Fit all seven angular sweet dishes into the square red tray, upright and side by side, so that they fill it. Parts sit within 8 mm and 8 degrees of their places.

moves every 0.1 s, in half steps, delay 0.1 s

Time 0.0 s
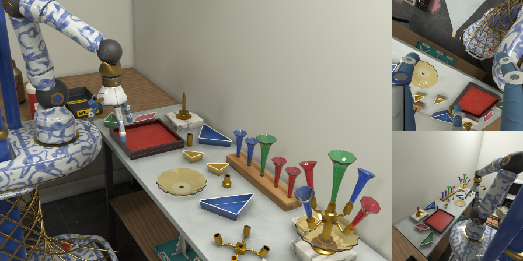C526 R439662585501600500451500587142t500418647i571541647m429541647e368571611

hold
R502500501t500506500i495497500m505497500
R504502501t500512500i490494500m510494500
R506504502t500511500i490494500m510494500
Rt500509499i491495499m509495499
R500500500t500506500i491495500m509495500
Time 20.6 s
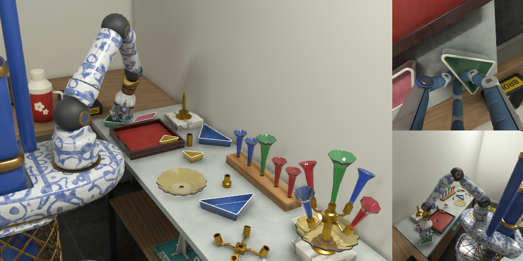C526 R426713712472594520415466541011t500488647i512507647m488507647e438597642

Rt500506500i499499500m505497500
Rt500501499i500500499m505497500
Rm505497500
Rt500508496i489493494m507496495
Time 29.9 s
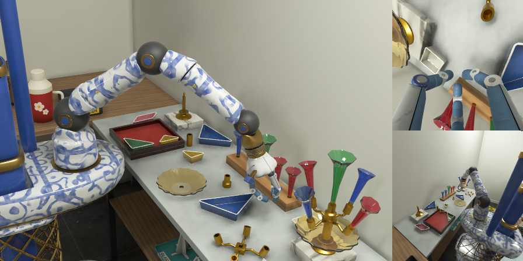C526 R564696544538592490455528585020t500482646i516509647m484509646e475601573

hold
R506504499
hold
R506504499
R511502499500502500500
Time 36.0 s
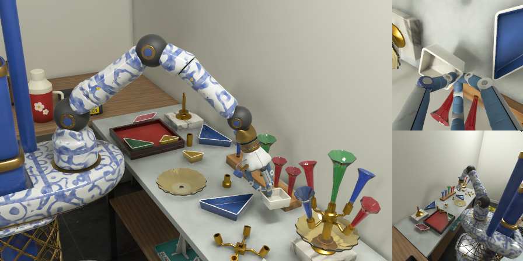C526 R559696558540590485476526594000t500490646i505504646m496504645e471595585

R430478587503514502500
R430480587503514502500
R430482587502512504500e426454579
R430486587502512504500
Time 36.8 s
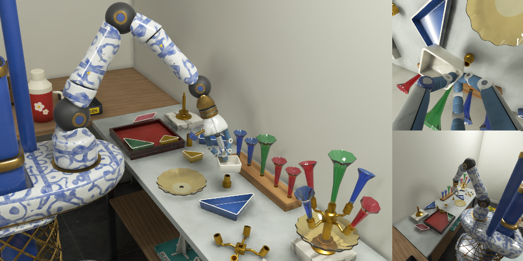C526 R529689594537591482493522597000t500490646i505504646m496504645e448581609

R430504587500514503500
R430504590502514501500e419496556
R432502592502514501500
R432502589502512501500
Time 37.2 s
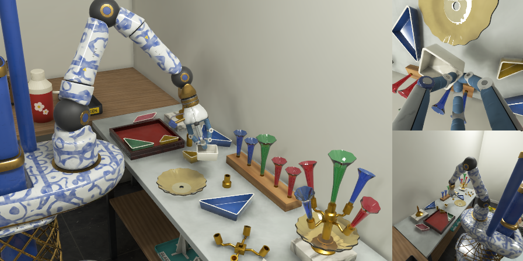C526 R510689616534592480504520598000t500490646i505504646m496504645e430579622

R432504589502512501500
R432506589502514501500
R432510589500514503500
R432514589502512501500e436516538
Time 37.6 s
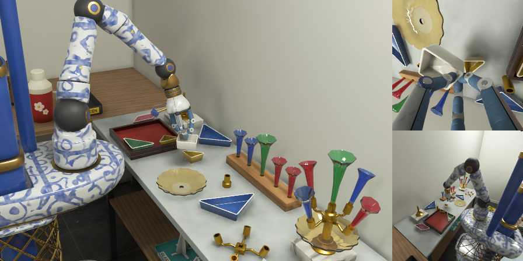C526 R496689633532592478512519597000t500490646i505504646m496504645e420580627

R432520589502512501500e436522541
R432524589502512501500e441528542
R434528588503512502500e446532542
R435530584503512502500
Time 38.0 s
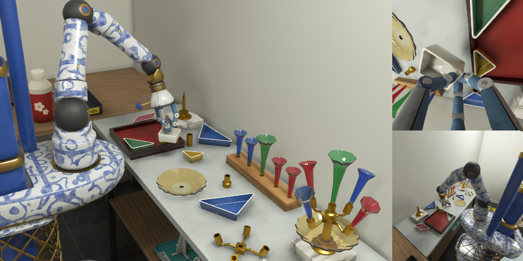C526 R478694655529593476522518596000t500490646i505504646m496504645e406586638

R439530577502510501500
R449526564502508501500
R465518547502506501500
R479512529502504501500
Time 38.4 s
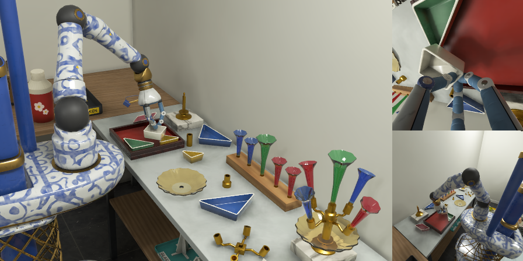C526 R467699668527593475528517594000t500490646i505504646m496504645e401591643

R492506514
R500504503
hold
R504502498499500502500
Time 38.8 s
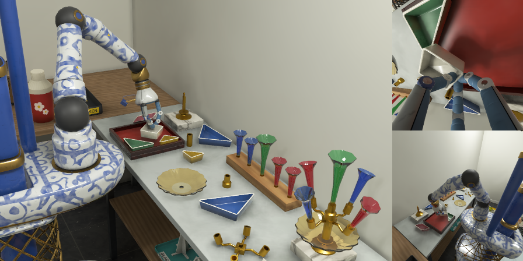C526 R465699671527593475529516594000t500490646i505504646m496504645e399593644

hold
hold
R505504497500498500500
R506506492501496498500
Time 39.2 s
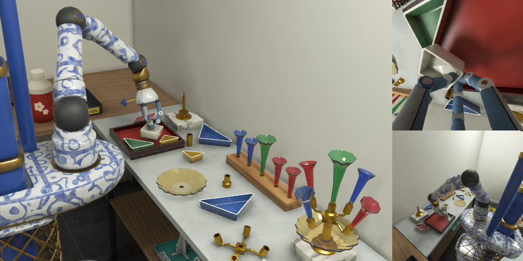C526 R465700670526593475529517594000t500490646i505504646m496504645e400593644

R505512491
R505520491500498500500
R504526495500498500500
R504530498
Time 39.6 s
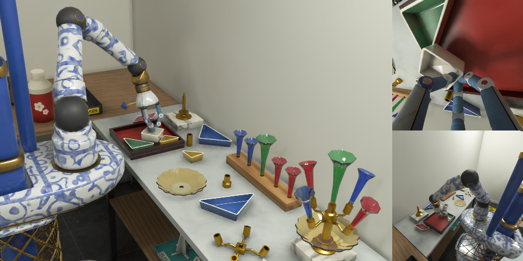C526 R466703669528593476527516595000t500490646i505504646m496504645e400593645

R504528498
R504524498
R505518497
R505512497t500525483i469481471
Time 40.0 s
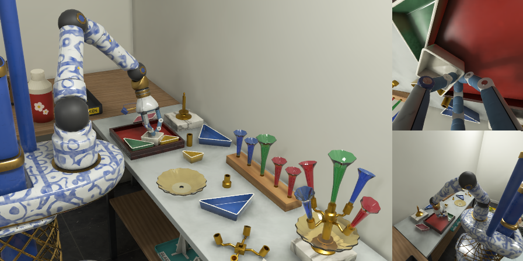C526 R466708669528593476527516595000t500491645i506505646m496504645e401596648

hold
hold
hold
R505498497
R505490497
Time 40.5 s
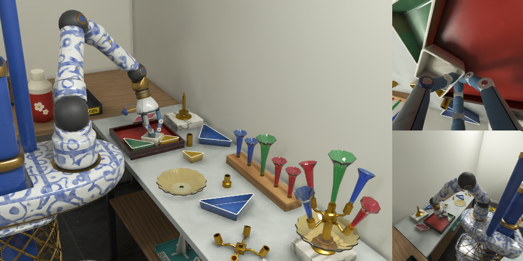C526 R466708669528593476527516595000t500491645i506505646m496505645e401596648

R504482495
R502474497e480492489
R501472498e478492490
R502472501
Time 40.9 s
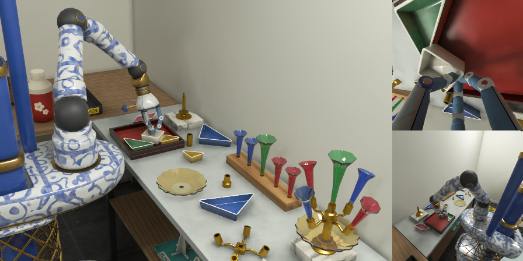C526 R466703669528593476527516595000t500491645i505504646m496504645e400593645

R503478500
R503486500
R503494500
hold
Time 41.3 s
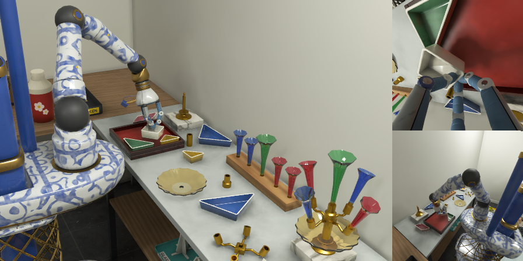C526 R466699669528593476527516595000t500491645i505504646m496504645e399592643

hold
R502506501502500501500
R502512504504500501500
R502518504504498501500
R502524501504498501500
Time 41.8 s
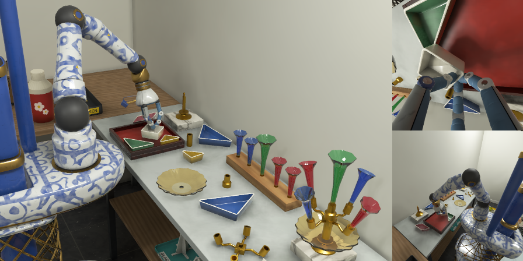C526 R466700670528594478527514595000t500491645i505504646m496504645e400592644

R502530501
R503534500
R503532500
R504526498
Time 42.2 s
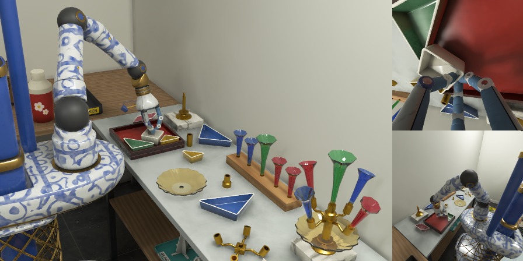C526 R465706670527594480526513596000t500491645i505504646m496504645e401594646

R503520500
R503512500
hold
hold
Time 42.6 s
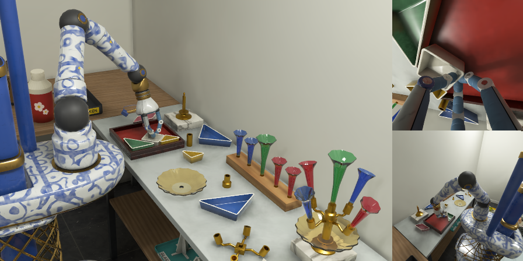C526 R466709670528594480526513596000t500491645i505504646m496504645e402595647

R503508500t500514493i483489488m516490488
Rt500501500i499500500m501500500
Rt500499500i501500500m499500500
Rt500499500i501500500m499500500
Rt500499499i501500499m499500499
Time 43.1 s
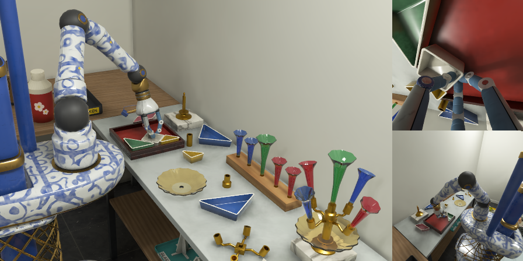C526 R466710670528594480526513596003t500488646i507505646m493505646e402596648

Rt500499499i502501499m499501499
Rt500495500i506503500m494503500
Rt500493500i507503500
Rt500495501i505502501m494502501
Rt500500501
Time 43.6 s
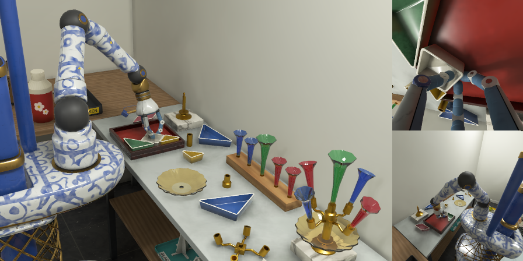C526 R466710670527594480526513596013t500483646i512508646m489507646e402596648

R503498500
R503490500t500502500i501500500
R503478500503502500500
R506468499504504501500
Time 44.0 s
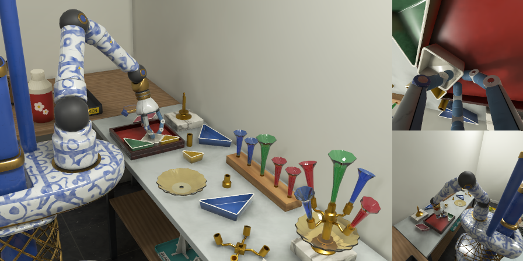C526 R466708670527594480526513596017t500483647i514509646m486508647e401594646

R516464500511508499500t500499500i501500500m499501500
R529466502522518497500
R543474507538530500500
R558488508550542504500m499500500e543470465
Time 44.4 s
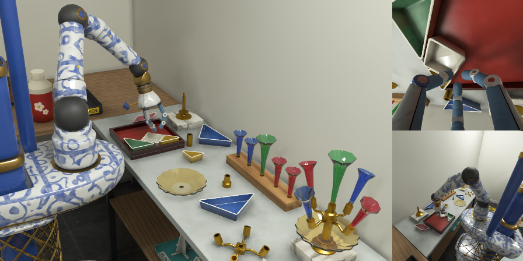C526 R468701671527595487533503594019t500483647i515508646m485509647e403589641

R569500509556550507500
R575504512552556508500
R575506512545558511500
R576506514534558512500
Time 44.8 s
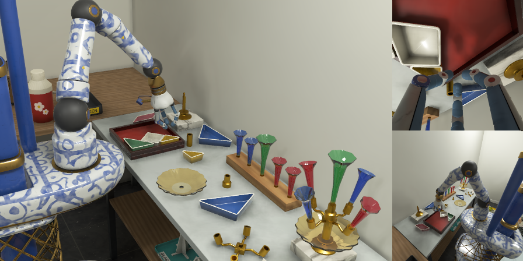C526 R482699674523596515565473571019t500482647i515509646m484509647e418584634

R576506514526560513500
R574508516520560511500
R573508515515560507500
R573510515510560503500
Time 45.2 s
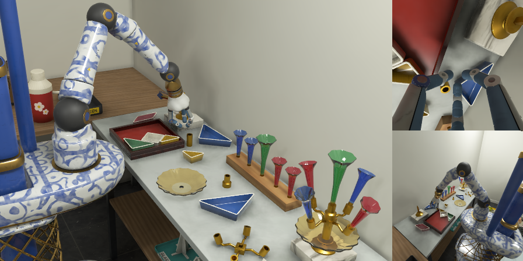C526 R500700678525594524592470524020t500482647i515509646m484509647e429590639

R566512514506556499500e483554560
R556514514502548497500e475556560
R541516510501534493500
R526516506499522492500
